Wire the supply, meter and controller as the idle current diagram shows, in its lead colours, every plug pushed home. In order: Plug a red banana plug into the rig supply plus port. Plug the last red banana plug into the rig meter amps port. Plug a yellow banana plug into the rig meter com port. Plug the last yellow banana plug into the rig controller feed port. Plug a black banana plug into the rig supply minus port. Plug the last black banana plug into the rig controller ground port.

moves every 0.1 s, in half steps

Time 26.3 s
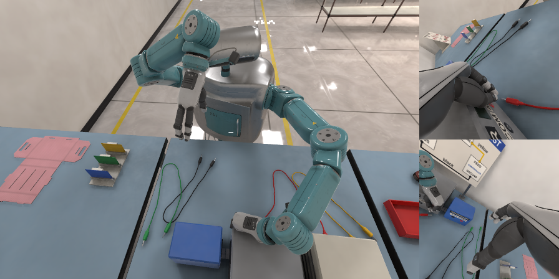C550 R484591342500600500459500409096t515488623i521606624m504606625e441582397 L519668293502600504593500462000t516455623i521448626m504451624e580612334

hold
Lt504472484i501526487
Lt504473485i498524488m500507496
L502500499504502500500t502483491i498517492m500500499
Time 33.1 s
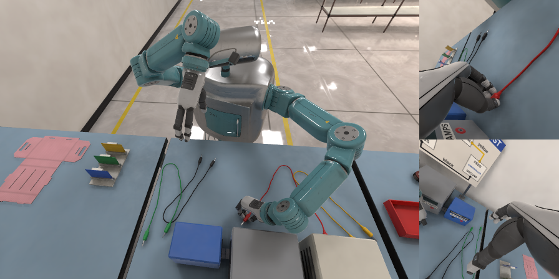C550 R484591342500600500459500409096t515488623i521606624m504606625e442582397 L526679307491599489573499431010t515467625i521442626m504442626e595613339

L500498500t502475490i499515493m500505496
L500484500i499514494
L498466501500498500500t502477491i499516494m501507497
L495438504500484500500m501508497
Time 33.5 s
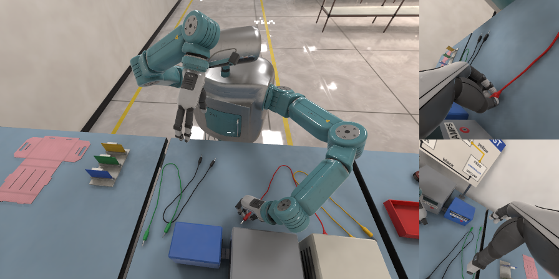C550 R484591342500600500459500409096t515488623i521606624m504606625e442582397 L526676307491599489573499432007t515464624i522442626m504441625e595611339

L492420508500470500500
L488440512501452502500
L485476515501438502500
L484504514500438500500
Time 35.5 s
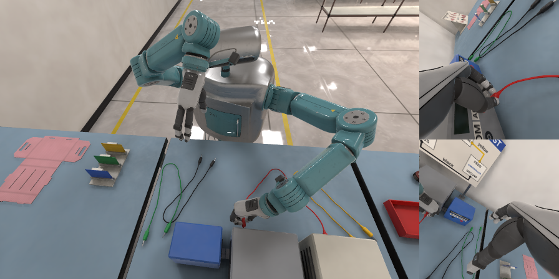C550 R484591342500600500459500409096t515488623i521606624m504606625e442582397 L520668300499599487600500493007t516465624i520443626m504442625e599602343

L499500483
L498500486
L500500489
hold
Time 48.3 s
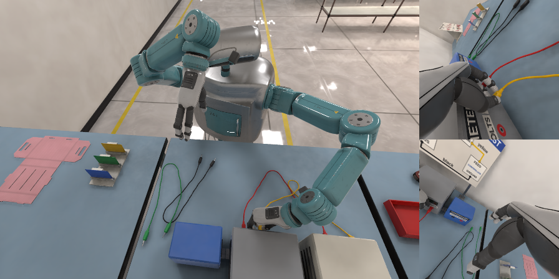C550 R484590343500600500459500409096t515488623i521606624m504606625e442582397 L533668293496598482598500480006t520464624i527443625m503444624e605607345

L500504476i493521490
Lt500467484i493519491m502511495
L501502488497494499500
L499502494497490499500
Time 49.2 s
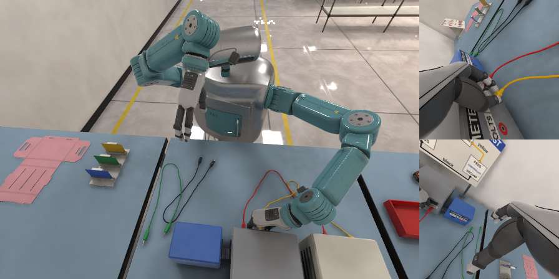C550 R484591342500600500459500409096t515488623i521606624m504606625e442582397 L533668292497598481599500485006t521465624i528443625m506443624e605606345

L501504502t499491497i497505498m500503499
L501504502t500501500i501500500m500499500
Lt500501500i503499500
L503504501t500501500i502498500m500498500
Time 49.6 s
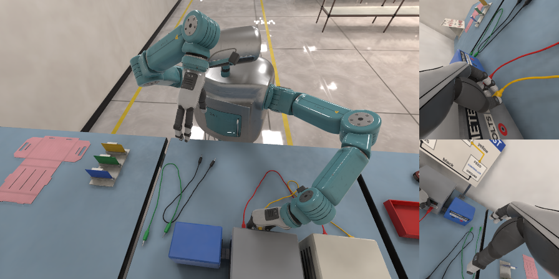C550 R484591342500600500459500409096t515488623i521606624m504606625e441582397 L533668292497598481599500485010t521467624i528442625m505442625e605606345

L502500504t500502500i501498500m500498500
L503482507t498505500i499494500m500494500
L503458516t496511500i496487500m500487500
L510436542t496515500i495484500m499484500
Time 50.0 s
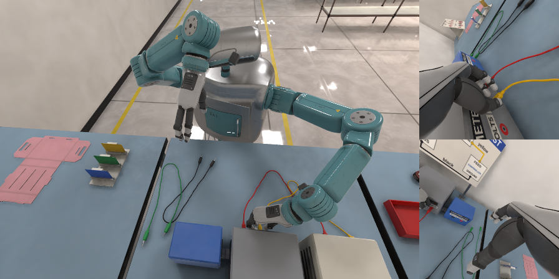C550 R484591342500600500459500409096t515488623i521606624m504606625e442582397 L534664294497598481599500485021t519472624i527435625m505436625e606605347

L524428559499502503500t496514500i497486500m499485500
L565440548496504506500i497492500
L603460520494506511500i497496500
L624476498493508514500
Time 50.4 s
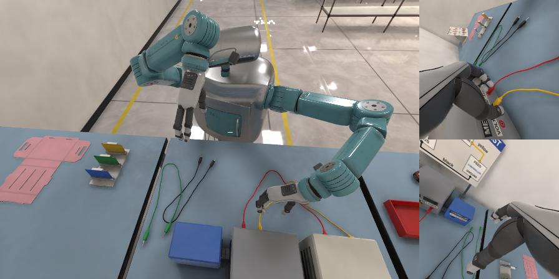C550 R484591342500600500459500409096t515488623i521606624m504606625e441582397 L546651303492597478598504482049t516485624i523421625m505421625e621607358

L627482486493508514500
L626486479495508513500
L626488478495508513500
L627492475493506514500
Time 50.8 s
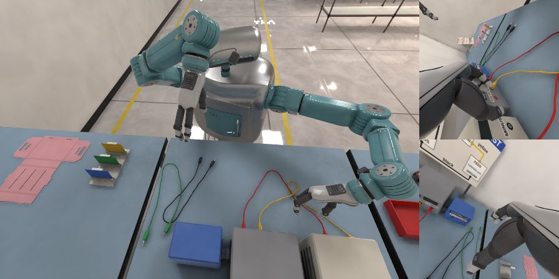C550 R484591342500600500459500409096t515488623i521606624m504606625e441582397 L572648299480595474596514476050t516485624i521421625m505421625e630618366

L628496472493506514500
L628504472493506514500
L623514472495506513500
L611530475494504511500
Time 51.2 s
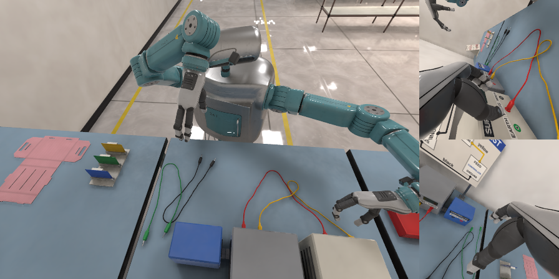C550 R484591342500600500459500409096t515488623i521606624m504606625e441582397 L598648294468590471593523471050t516485624i521421625m505421625e629618366

L591544480495504509500
L557546486
L525538491498500501500
L507522497497500499500
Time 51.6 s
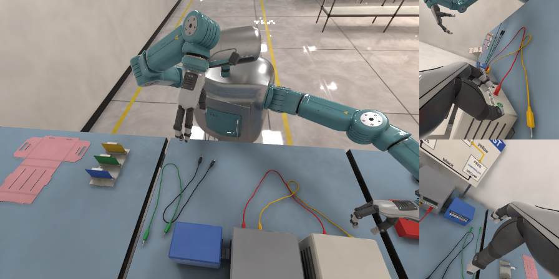C550 R484591342500600500459500409096t515488623i521606624m504606625e441582397 L611657291463588470591527469050t516485624i521421625m505421625e623618358

hold
hold
hold
L495510498
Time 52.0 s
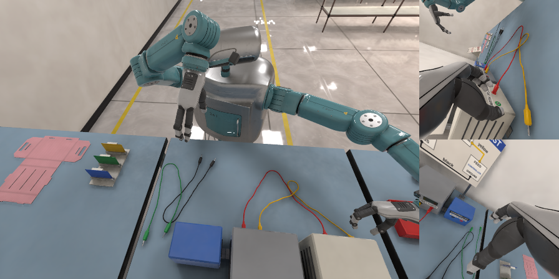C550 R484591342500600500459500409096t515488623i521606624m504606625e442582397 L611658291464588469591527469050t516485624i521421625m505421625e623618358

L485522496
L478538494
L473548494
L474554496
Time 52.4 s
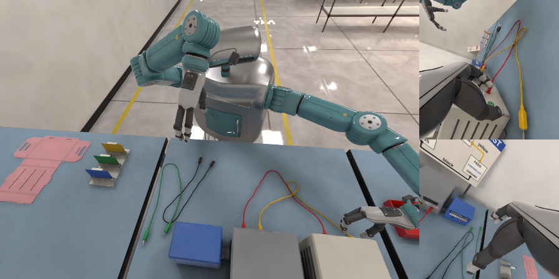C550 R484591342500600500459500409096t515488623i521606624m504606625e442582397 L606666289464588469591526468050t516485624i521421625m505421625e624620358

L479554496
L486548497
L490542498
L496530500
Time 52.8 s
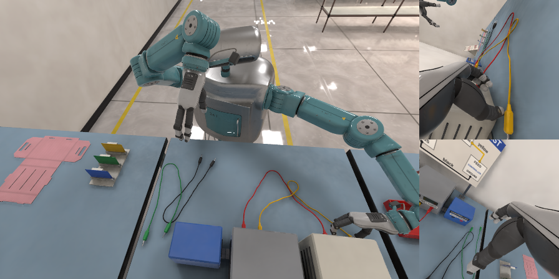C550 R484591342500600500459500409096t515488623i521606624m504606625e442582397 L603676289464588469591527468050t515485624i521421625m505421625e624624358

L498518501
L501506506
L501504513
L502504523
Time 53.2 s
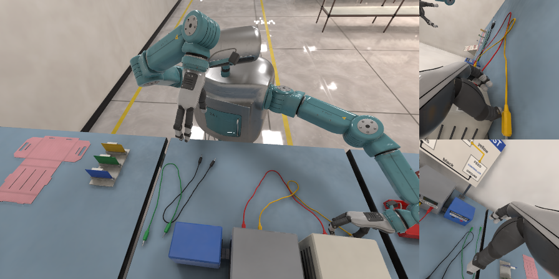C550 R484591342500600500459500409096t515488623i521606624m504606625e442582397 L603677291464588469591526468049t513485624i521421625m505421625e625625359

L503502531t502501500
L503502527t504501500
L503498521
L502480510502496499500t504502500
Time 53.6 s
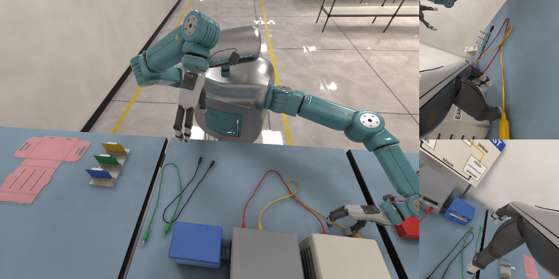C550 R484591342500600500459500409096t515488623i521606624m504606625e441582397 L604677296464588469591526469050t515485624i521421625m505421625e630626366

L503458503505488496500
L508444499509470490500t500501500
L513442494511450486500t499499500
L518452490515438485500
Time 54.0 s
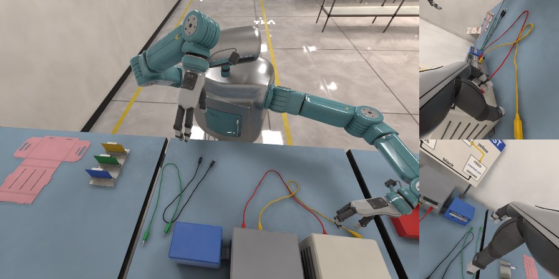C550 R484591342500600500459500409096t515488623i521606624m504606625e442582397 L606667295477592467597521490051t516487624i521421625m505421625e635628374

L519468489517434484500t499499500
L520482487520434487500
L520486487522434490500
L519490487521436493500
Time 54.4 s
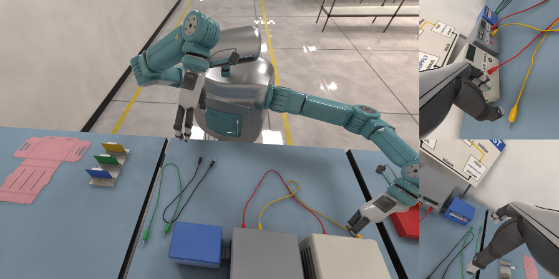C550 R484591342500600500459500409096t515488623i521606624m504606625e442582397 L611662292503598478589507544050t515486624i521421625m505421625e637630380

L518494490519442494500
L514498492516458497500
L508498494511474500500
L505500498504488500500
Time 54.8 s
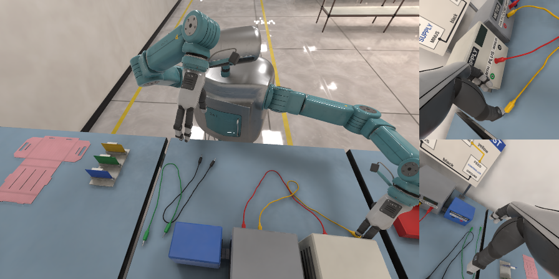C550 R484591342500600500459500409096t515488623i521606624m504606625e442582397 L614661292509599490574500567050t515486624i521421625m505421625e637629379

L502500499
hold
Lm499499501
L499502498500498500500t500497500i500503500m499502500
L503514497500494500500t500492500i500508500m499508500
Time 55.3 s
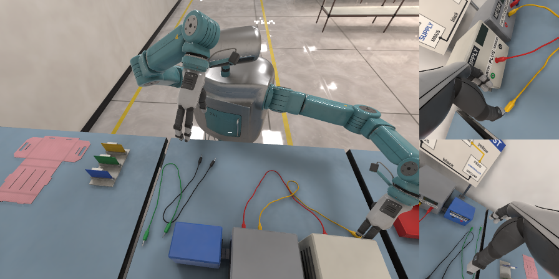C550 R484591342500600500459500409096t515488623i521606624m504606625e442582397 L614661292510599489573500568049t515485624i521421625m505422625e637630379

L507528497500488500500t500497500i500502500m499501500
L509546496502482499500t500486498i500508499m500504499
L507556497503480501500t502475494i499515497m500507498
L506556499500484500500t503467489i499522494m500512496
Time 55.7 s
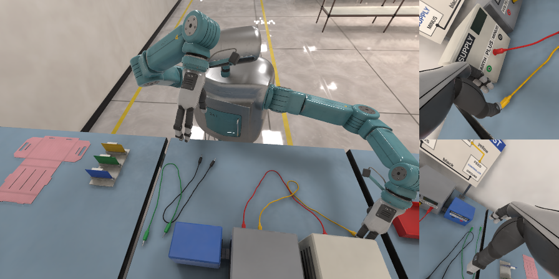C550 R484591342500600500459500409096t515488623i521606624m504606625e442582397 L616670291511599491565500576027t516471623i521431624m504428624e637631381

L506548499500490500500t499506502i500498501m500500501
L504534500t498512505i501493503m500497502
L500522500t498519507m500498503
Lt499508502m500501501
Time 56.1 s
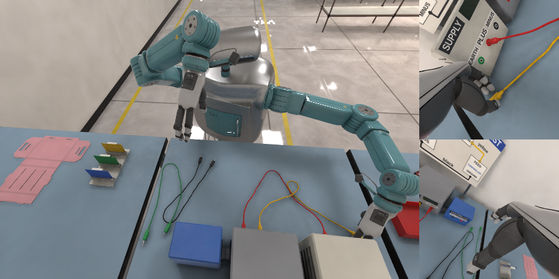C550 R484591342500600500459500409096t515488623i521606624m504606625e442582397 L617678291511599492562500579025t515471624i521432625m504430625e638633382

L500504500
hold
L500500500
Lt500495500i500503500m500503500
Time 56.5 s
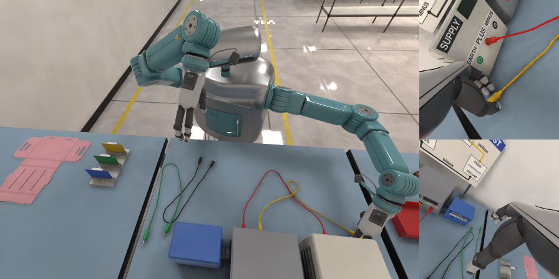C550 R484591342500600500459500409096t515488623i521606624m504606625e442582397 L617678291511599492562500579028t515475625i521432625m504431625e638633383

L500502500t500493500i500505500m500505500
L500504500i500505500m500505500
Lt500494500i500505500m500505500
Lt500495500i500505500m500505500
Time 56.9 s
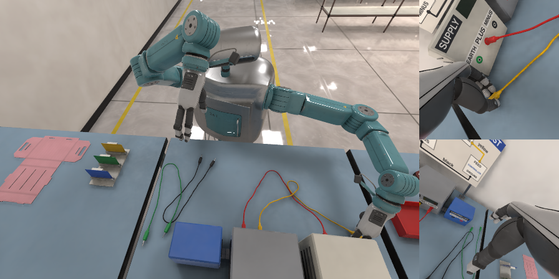C550 R484591342500600500459500409096t515488623i521606624m504606625e442582397 L617679291511599492562500579015t515467625i521438626m504437626e638633383

Lt500495500i500505500m500505500
Lt500495500i500506500m500506500
Lt500498499i500502499m500501499
Lt501490496i499506497m500503498
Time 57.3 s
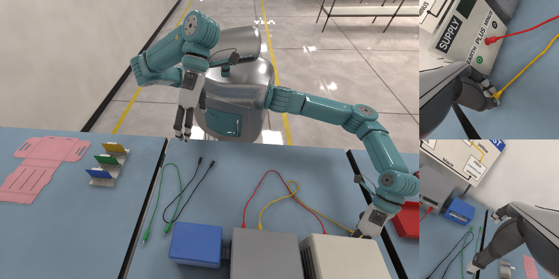C550 R484591342500600500459500409096t515488623i521606624m504606625e442582397 L617679291511599492562500579010t515466625i521441626m504441626e638633383

Lt502481493i499511496m500505497
L500498500t503476490i499514494m500507496
L500486500m500507497
L497466503i499515494
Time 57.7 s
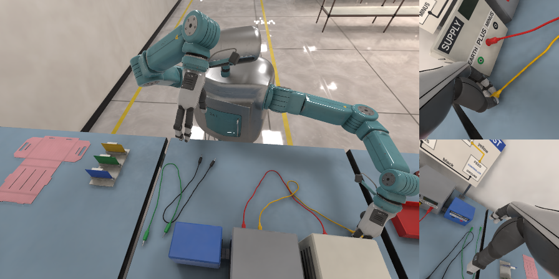C550 R484591342500600500459500409096t515488623i521606624m504606625e442582397 L617677291511599492562500579007t515463624i521441625m504441625e638633383

L492436508
L486408513500502500500t502479492m501508497
L470394522500508500500
L450392531500512500500
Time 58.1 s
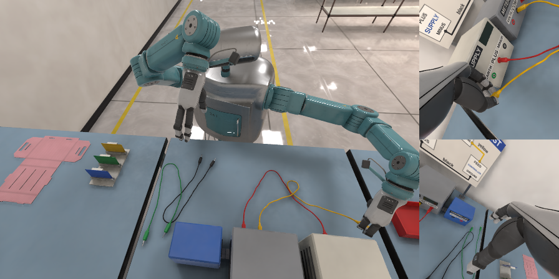C550 R484591342500600500459500409096t515488623i521606624m504606625e442582397 L612657295511599491565500576007t515463624i521441625m504441625e638632382

L429406538500516500500
L409426542502520499500
L396452546502522499500
L386474548500524500500
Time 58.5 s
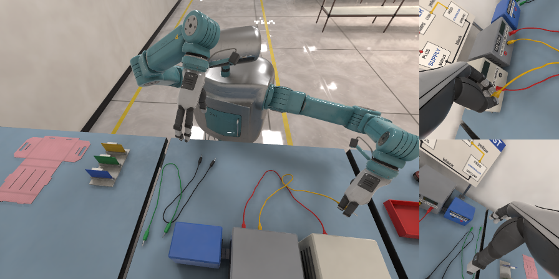C550 R484591342500600500459500409096t515488623i521606624m504606625e442582397 L595644302510599490573500568007t515464624i521441625m505441625e637629378

L381490548501526502500
L380500546503526501500
L380506544503526501500
L379510542501528502500
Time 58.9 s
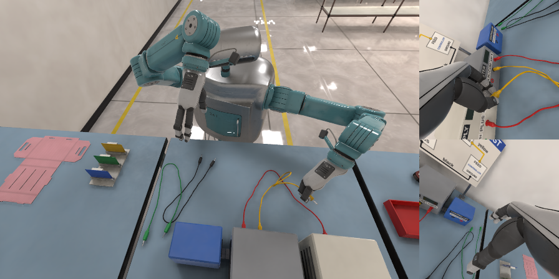C550 R484591342500600500459500409096t515488623i521606624m504606625e442582397 L567643313508599488586499551007t515464624i521441625m505441625e634625373

L377510539501528502500
L376510537501528502500e465460445
Re501502497 L376512535501526502500e454464439
L376514530502526504500
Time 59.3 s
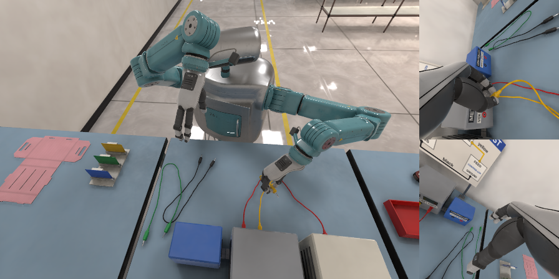C550 R484591342500600500459500409096t515488623i521606624m504606625e442582396 L541645321506599487594499533007t515464624i521441625m505441625e626616362

L375514529502528504500
L373516525501528502500
L374520521501526502500
L372520517499526503500e400478437
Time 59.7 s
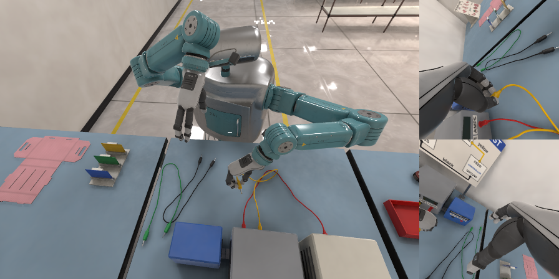C550 R484591342500600500459500409096t515488623i521606624m504606625e442582396 L514649326503599487599499514007t515464624i521441625m505441625e610607348

L374524512499526503500
L374532503501526502500
L382544486501524502500e385494461
L392556469499522503500e392510469
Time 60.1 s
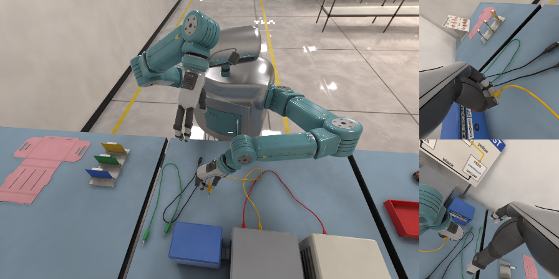C550 R484591342500600500459500409096t515488623i521606624m504606625e442582396 L489656325501599487600499496007t515464624i521441625m505441625e586604338

L418562453499516503500
L445562445499510503500
L472546451e469558485
L488530468e491562489
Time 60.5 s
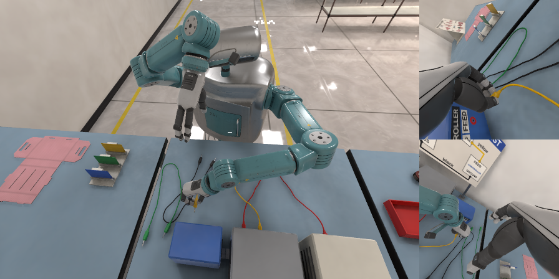C550 R484591342500600500459500409096t515488623i521606624m504606625e442582396 L478667316499599487599499489007t515464624i521441625m505441625e572613333

L498516481e498540495
L500504491498500501500
hold
L500502500
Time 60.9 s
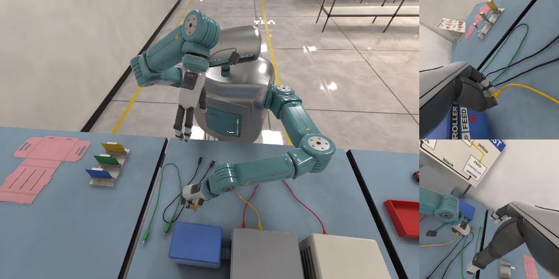C550 R484591342500600500459500409096t515488623i521606624m504606625e442582396 L478668314499599486599500489007t515464624i521441625m505441625e572618333

hold
hold
L501498497
L501498493
hold
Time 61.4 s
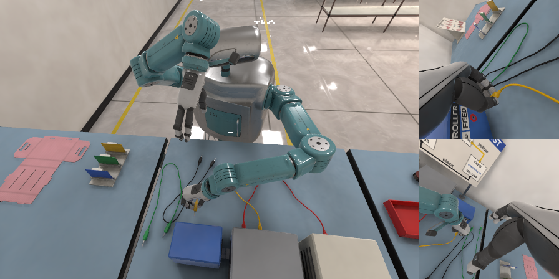C550 R484591342500600500459500409096t515488623i521606624m504606625e442582396 L478668314499599486599500489007t515464624i521441625m505441625e572618333

hold
hold
L500500496
hold
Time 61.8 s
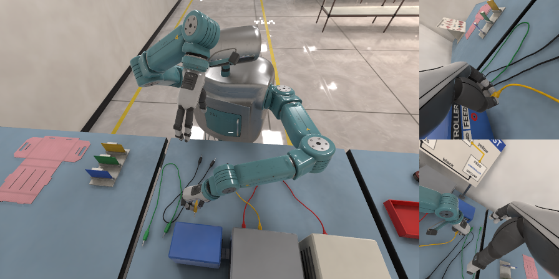C550 R484591342500600500459500409096t515488623i521606624m504606625e442582396 L479668313499599486599500489007t515464624i521441625m505441625e572618333

L500500496
hold
L500500500
hold
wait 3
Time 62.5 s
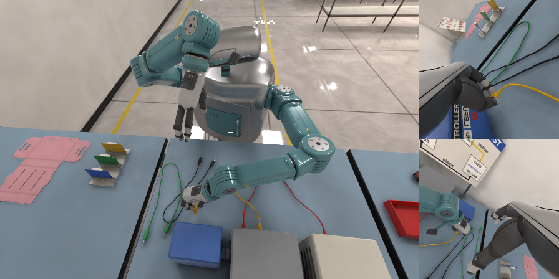C550 R484591342500600500459500409096t515488623i521606624m504606625e442582396 L479668313499599486599500489007t515464624i521441625m505441625e572618333

L500500500501500502500
hold
hold
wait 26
L502500499 B500500499
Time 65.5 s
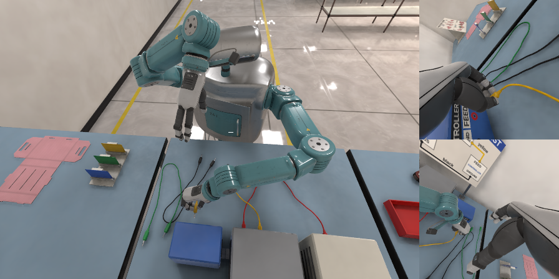C550 R484591342500600500459500409096t515488623i521606624m504606625e442582396 L479668313498599486599501489007t515464624i521442625m505441625e572618333

L505500496 B500500497
L512500493499498498500 B499499494
L522500490499496498500 B499498491
L530500489500494500500 B499498488
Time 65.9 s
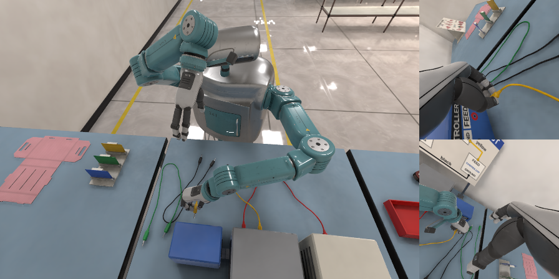C550 R482591343500600500458500409096t515488623i521606624m504606625e440582398 L478668312499599486599500488007t515464624i521441625m505441625e572618332

L535500485500492500500 B499498485
L540500482500492500500 B498498482
L545498483500492500500 B498497480
L549500483500492500500 B498497479
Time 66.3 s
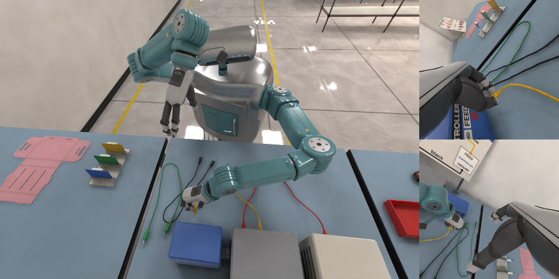C550 R475591347500600500453500412096t515488623i521606624m504606625e436582404 L478668312498599486599500489007t515464624i521442625m505441625e572618332

L550500480500492500500 B498497479
L552500479502492499500 B498497479
L552500479502490499500 B498496478
L548500481500490500500 B498496478
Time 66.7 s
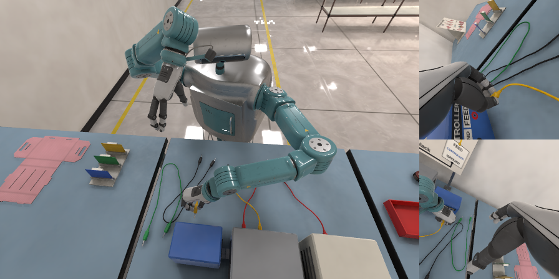C550 R467591352500600500447500415096t515488623i521606624m504606625e432582411 L479668312498599487599500489007t515464624i521442625m505441625e572618331

L547500482499492498500e541508508 B498497480
L545500483499492498500 B498498482
L538502483500494500500 B498498484
L531500486500494500500 B498498486
